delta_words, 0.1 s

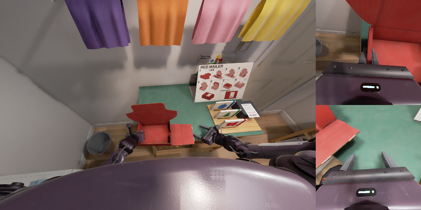R 283 721 265, -55 61 57, 72 0 69, 80. L -124 715 255, 14 76 63, 98 -18 -1, 9. Base. Head -5 56. Camera 1587, 0 83 56, 100 0 0

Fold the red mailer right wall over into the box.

R left 23 up 7 tipaway 0 L right 1 down 2 tipaway 1 tipleft 1 close 9 B500500500
